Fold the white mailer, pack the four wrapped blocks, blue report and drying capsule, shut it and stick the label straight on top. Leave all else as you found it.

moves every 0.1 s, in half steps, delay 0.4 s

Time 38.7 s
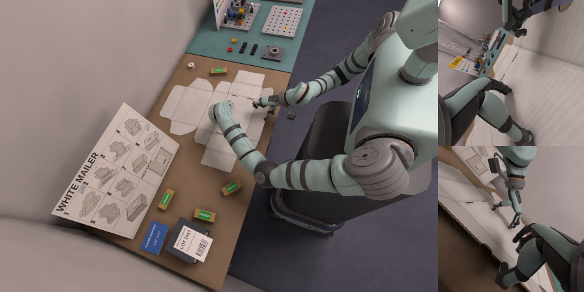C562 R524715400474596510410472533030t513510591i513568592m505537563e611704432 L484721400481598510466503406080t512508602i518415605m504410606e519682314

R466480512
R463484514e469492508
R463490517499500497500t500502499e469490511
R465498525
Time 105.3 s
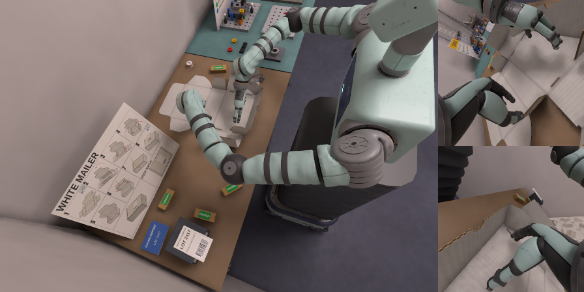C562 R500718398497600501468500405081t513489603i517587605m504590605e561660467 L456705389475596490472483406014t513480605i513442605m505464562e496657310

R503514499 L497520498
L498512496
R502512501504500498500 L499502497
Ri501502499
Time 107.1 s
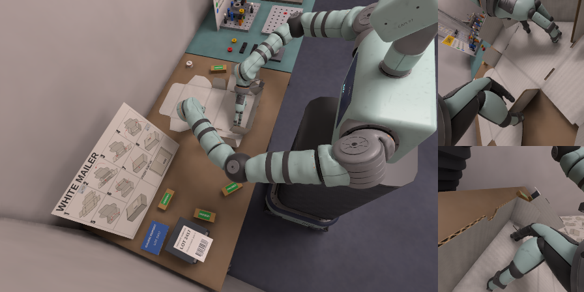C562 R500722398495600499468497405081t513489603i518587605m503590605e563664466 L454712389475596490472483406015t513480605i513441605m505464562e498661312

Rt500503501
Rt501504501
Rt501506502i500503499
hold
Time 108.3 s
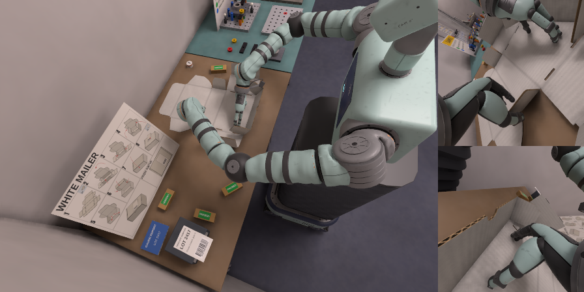C562 R500721398495600499468498405081t513492603i518588605m504590606e563664466 L454712389475596490472483406015t513480605i513441605m505464562e498661312

Rm499498501
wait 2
Rm500498501
Rt501503500
hold
Lt500495500i500503500
Rt501503501 Lt500493500i500504500
Li500505500
Lt500494500i500505500
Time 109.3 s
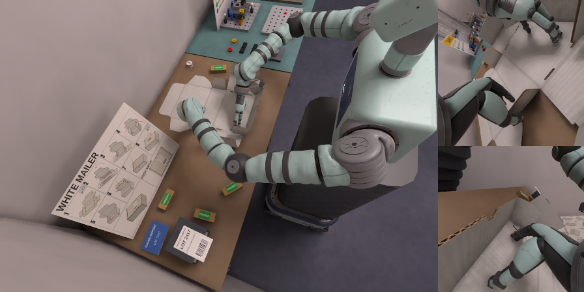C562 R500721398495600499468498405081t513492603i518588605m504590605e562664466 L454712389475596490472483406015t513480605i513441605m505464562e498661312

Lt500495500i500505500
Lt499495500i500505500
Lt500495500i501505500
Lt500494500i501505500
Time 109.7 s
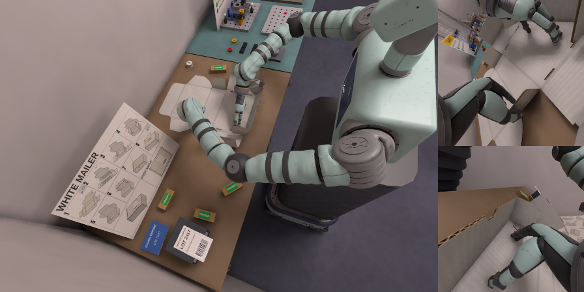C562 R500721398495600500468498405081t513492603i518588605m504590605e562664466 L454712388475596490472483406006t513474605i513446605m505464562e498661312

Lt500494500i501505500
Li500505500
Rt500503500m499498502 Lt500496498i500504498
Lt502480491i503520491m500500498
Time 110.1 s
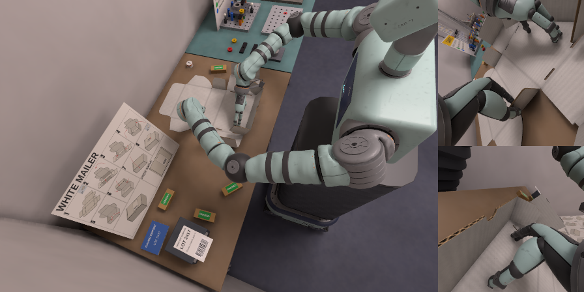C562 R500721398495600500468498405081t513492603i518588605m504590605e562664466 L454712388475596490472483406000t513468605i514452606m505464562e498661312

Lt505467480i507532479m500500497
Rt501502500m499497502 Lt506462474i508536473
Lm500500497
Li508536473m500500497
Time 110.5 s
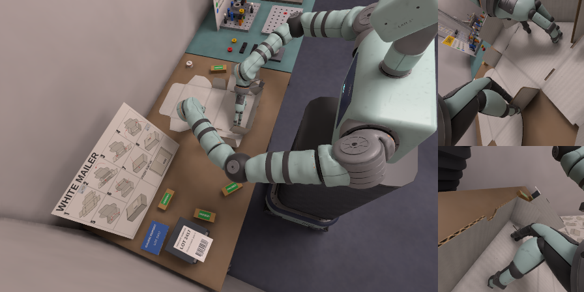C562 R500721398495600499468498405081t513492603i518588605m503590605e562664466 L454712389475596490472483406000t513465604i514454606m505464562e498661312

hold
L502494497501500503500m500500497
Rm499496502 L506490494501500506500
R501514498504502498500 L508488491502500508500
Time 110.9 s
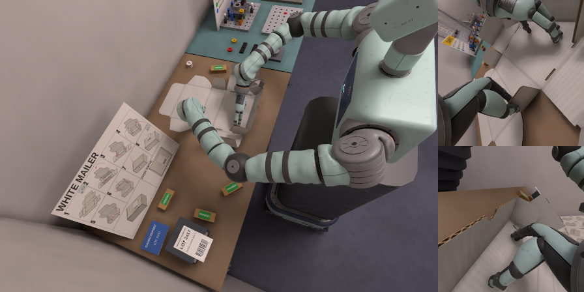C562 R500721398495600499469498405081t513492603i518588605m503591605e562664466 L454712389475596491472483405000t513463604i514455605m505463558e498661312

L509486489504500509500t506464475m500500498
R503514499504504498500m499495502 L515484488502500511500
L520484487503500514500
R502514501505504496500 L525484487505500515500m500499498
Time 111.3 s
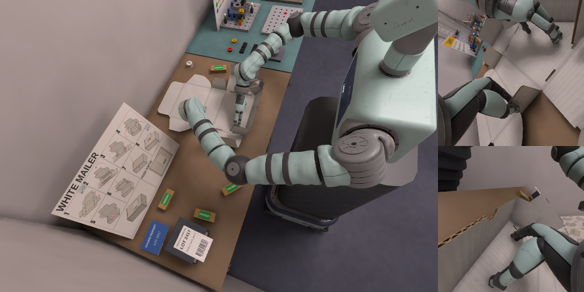C562 R500721398495600499468498405081t513493603i518588605m504591605e562664466 L455711388471595492472483405000t513463604i514455605m505463556e498662309

Rt503501500 L528486489505498515500
R502514504504506498500m497492502 L531488492501496517500
Rt503500500m497492501 L531490492494496520500
Rt504500501 L531494492490494520500
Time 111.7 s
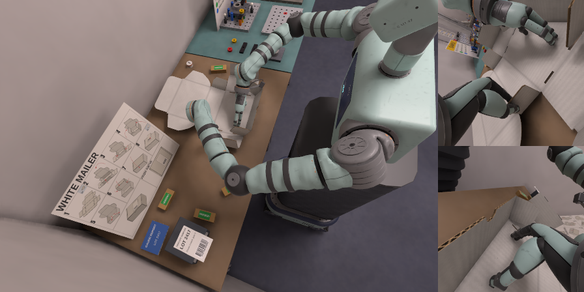C562 R500721398496600499467498406081t512493603i518588605m505592605e562664466 L458708386461592495474484405000t513463604i514455605m505463554e498663301

R502514504506506499500m496491502 L533496493490492520500
Rt504501501m496491502 L532498494491492518500
R501512506504506498500m495491502 L532500494494492517500
L530502493496494517500
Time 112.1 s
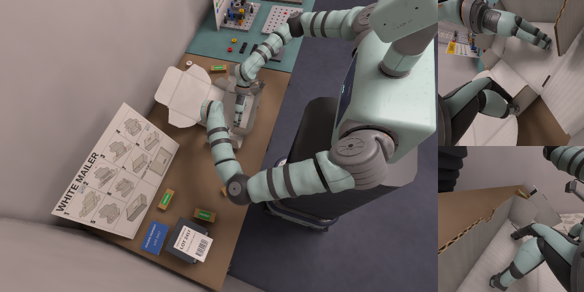C562 R500721398496600499465498406081t513493602i518588605m505591605e563664466 L464707384448585491481478404000t513463604i514455605m505462553e499664296

R501514506504506498500 L528506494499498513500
Rm495491502 L526508493500498512500
R502514504503506499500m495490502 L523510491501500513500
L520514491509504513500
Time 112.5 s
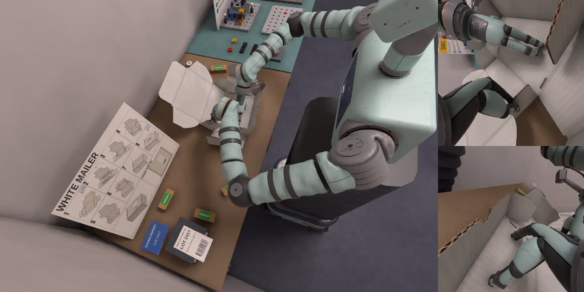C562 R500721398496600500463499407081t513493603i518588605m504591605e563664466 L470706383436575485490472404000t513463604i514454605m505462553e500667295

R501514506504506498500 L517516492511506509500
Rm498491502 L512514493505504503500
hold
hold
